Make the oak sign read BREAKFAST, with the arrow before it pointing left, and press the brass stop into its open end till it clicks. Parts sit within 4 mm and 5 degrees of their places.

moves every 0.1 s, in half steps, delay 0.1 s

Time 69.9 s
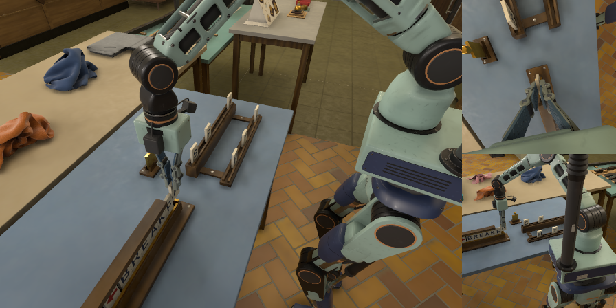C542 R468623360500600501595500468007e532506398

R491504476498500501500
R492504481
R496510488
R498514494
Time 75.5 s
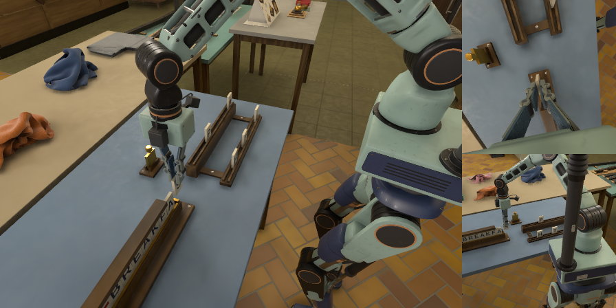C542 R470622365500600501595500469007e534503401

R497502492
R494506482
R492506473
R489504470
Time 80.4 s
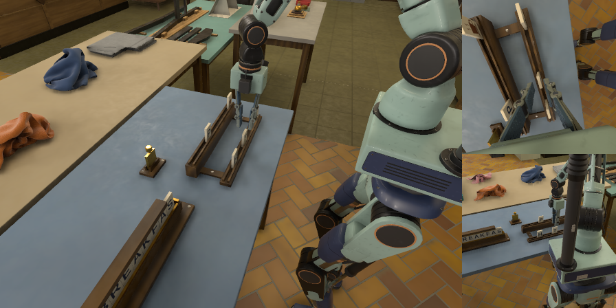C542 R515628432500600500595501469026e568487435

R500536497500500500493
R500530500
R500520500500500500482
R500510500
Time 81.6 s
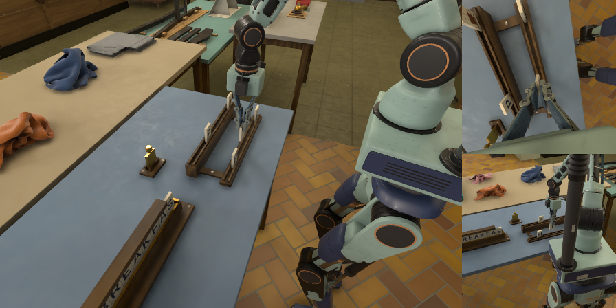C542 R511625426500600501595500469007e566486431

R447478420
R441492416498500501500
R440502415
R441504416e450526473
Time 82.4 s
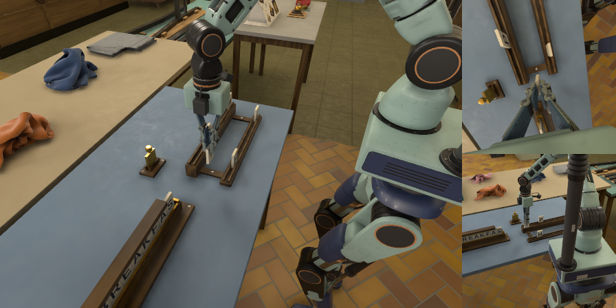C542 R487620390500600501595500469007e548492416

R441506416
R444504417498500501500
R454504432
R466502450
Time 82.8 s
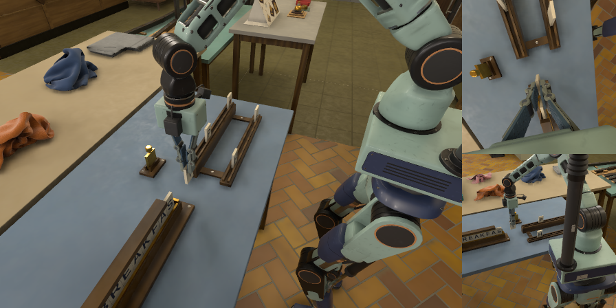C542 R474622372501600501595499469007e537500406

R483500475
R495500491
hold
hold
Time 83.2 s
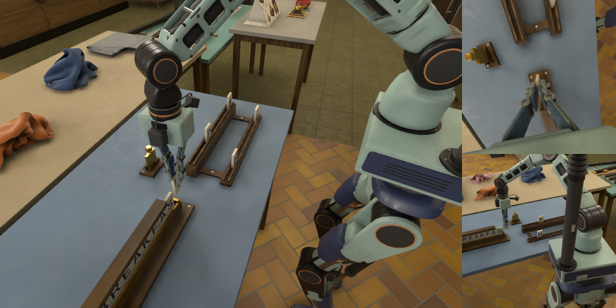C542 R470622365500600501595500469007e534504402

R497502492
R494504482
R492506473501500502500
R491506469
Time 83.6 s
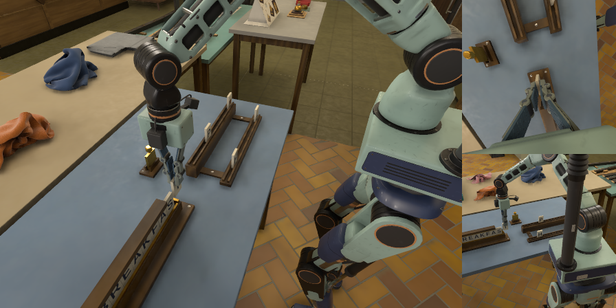C542 R469623364500600500595500469007e533505401

R490504467498500501500
R489504470
R490502475
R492506481
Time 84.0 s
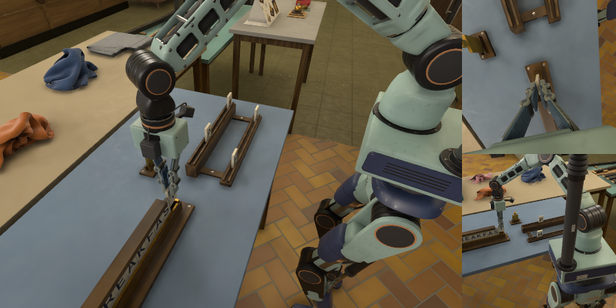C542 R467624357500600500595501469007e531507396

R494510489
R496514495
R499514498
R500516500
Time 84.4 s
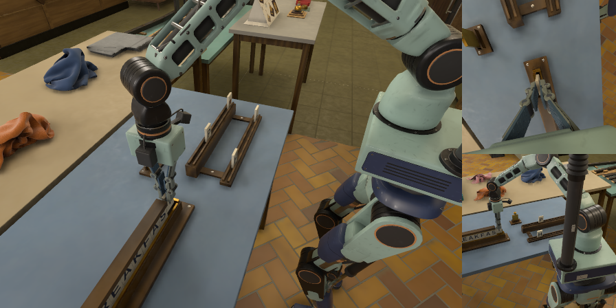C542 R466626354500600500595500469007e530509394

R500516500
R500512500
R500506500
hold
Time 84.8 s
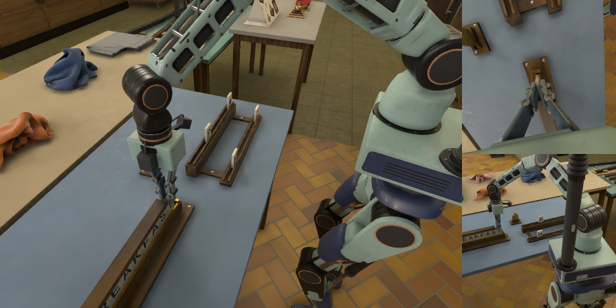C542 R466629354500600500595500469007e529511394

hold
R500502500500500500519
hold
hold
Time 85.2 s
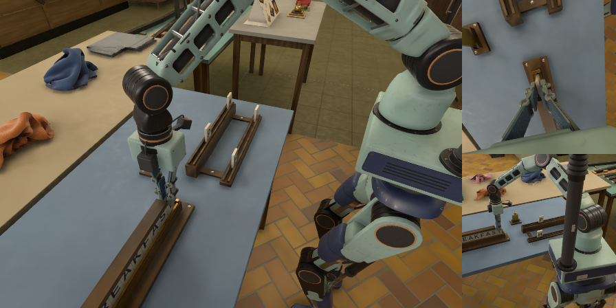C542 R466629354499600500595501469013e529511394

hold
hold
hold
R499486506500500500503
R497464515
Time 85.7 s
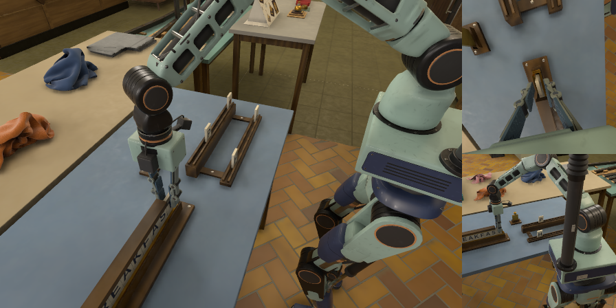C542 R466629354499600500595501469026e529511394

R487456538500500500506
R472468568e505500542
R457484590500500500504
R452496597
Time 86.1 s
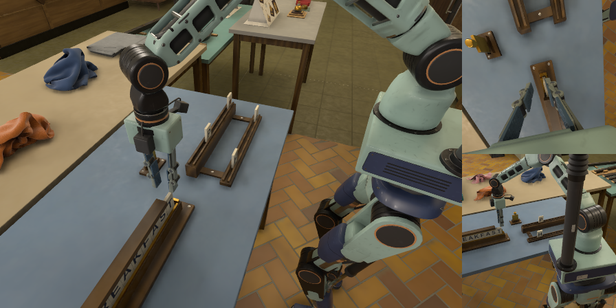C542 R462622363499600500595501469032e531508399

R450500595500500500503
R452504594
R453504596
R452504594
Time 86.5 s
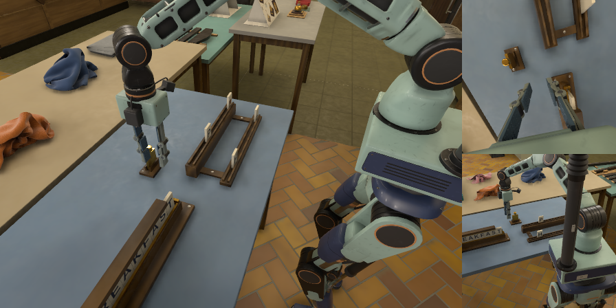C542 R453621381500600500595500469040e529515408

R456502583
R465502569
R478502543
R489500519
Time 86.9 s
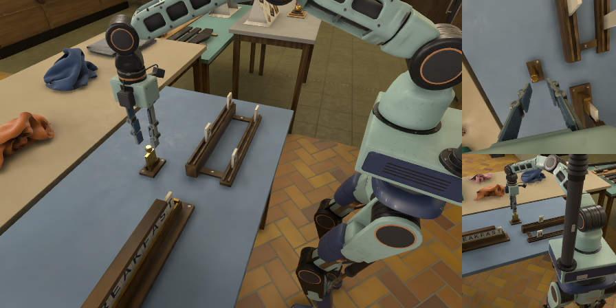C542 R443622401500600500595500469040e526524413

hold
hold
hold
R503516500
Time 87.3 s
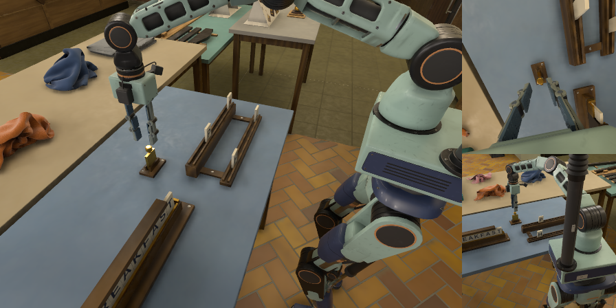C542 R442622404500600500595500469040e526525413

R504530499502502499497
R504538499
R500536497500500500491
R502530499
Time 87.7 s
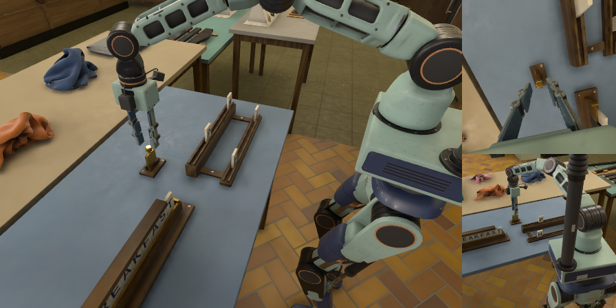C542 R443627404500600501595500468036e525528413

R500522500500500500469
R500512500
hold
R500502500
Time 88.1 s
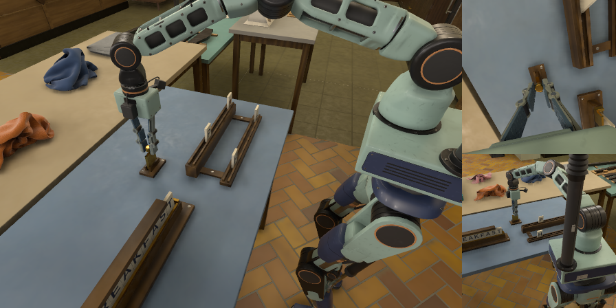C542 R443632404500600501595500468019e524530413

hold
hold
R500480500
R502458496
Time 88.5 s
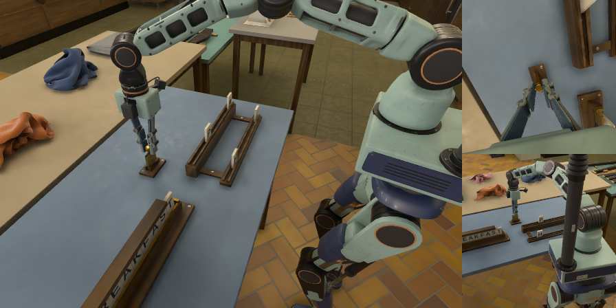C542 R443632404500600501595500468018e524530413

R517446476
R535448454
R549462436e526436497
R557476424
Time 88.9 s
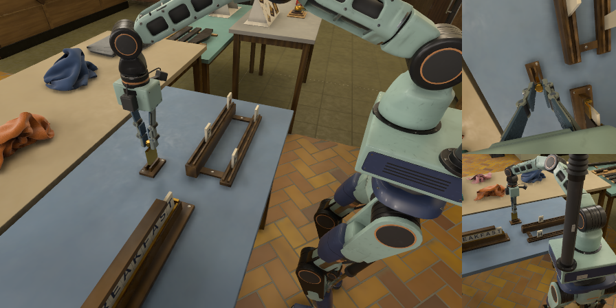C542 R446623399500600501595501468018e528520412

R559486420
R561486416
R562486418
R559488423
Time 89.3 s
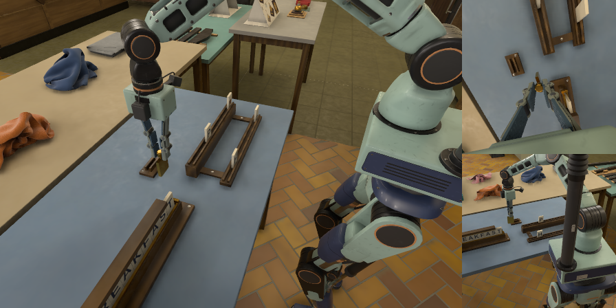C542 R459619382499600501595501468018e533508409

R549490436
R534492453499498498500
R519496475
R507498492
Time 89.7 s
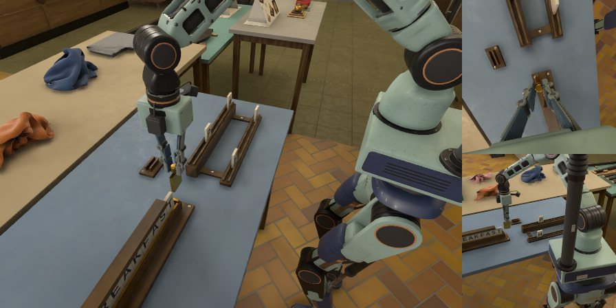C542 R469617367500600501595501468018e536501403

hold
hold
R497500492
R492502483
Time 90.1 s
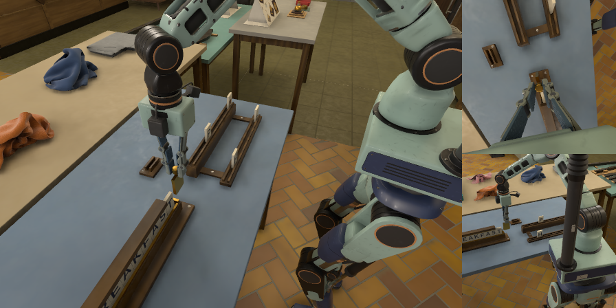C542 R470616366500600501595500469018e537500403

R490504475
R489504470
R490502467
R491502469
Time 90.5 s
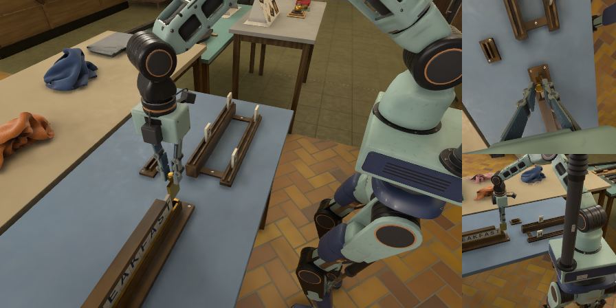C542 R468617361500600501595500469018e534503400

R492502473
R493502478
R494502487
R497504492
